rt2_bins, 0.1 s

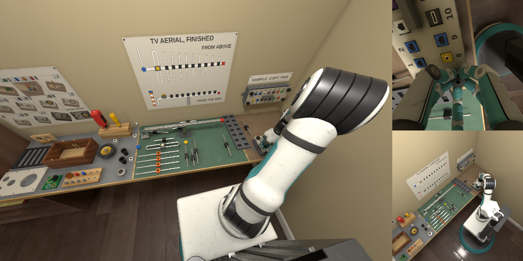R 353 -341 81, 5 3 -100, -33 94 2, 19, tips 0 -16 146, 16 -6 146, 11 14 146, -11 14 145, -16 -5 145. Base. Camera 16 167 758, 63 -14 -77, -23 -97 0

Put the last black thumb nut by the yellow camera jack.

0 128 128 126 128 128 128 249 128 128 128 128 129 127 128 128 128 128 128 128 128 128 128 128 128 128
